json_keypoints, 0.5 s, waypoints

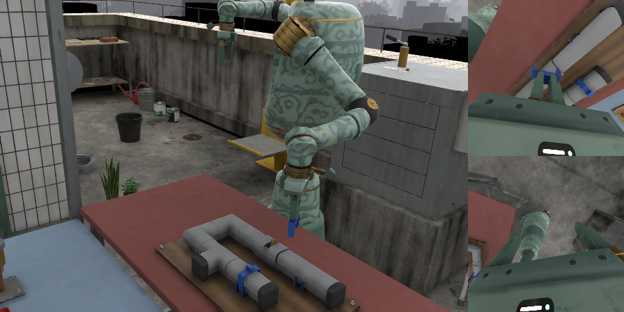R 395 -260 462, 0 0 -100, 0 -100 0, 110. L -61 536 174, 0 -2 -100, 7 100 -2, 11. Base. Camera -189 1653 768, 25 -90 -36, -96 -28 3
{"right": {"points": [395.4, -259.7, 582.2, 395.2, -194.7, 462.3, 395.3, -324.7, 462.2]}, "left": {"points": [-60.7, 537.5, 294.0, -59.5, 551.0, 173.7, -61.8, 520.0, 174.3]}, "base": [0.0, 0.0, 0.000]}

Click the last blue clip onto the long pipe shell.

{"right": {"points": [395.2, -259.5, 582.4, 395.1, -194.6, 462.4, 395.2, -324.6, 462.5]}, "left": {"points": [-113.6, 620.2, 275.2, -105.7, 631.4, 155.1, -120.9, 607.8, 155.2]}, "base": [0.1, 0.0, 0.000]}
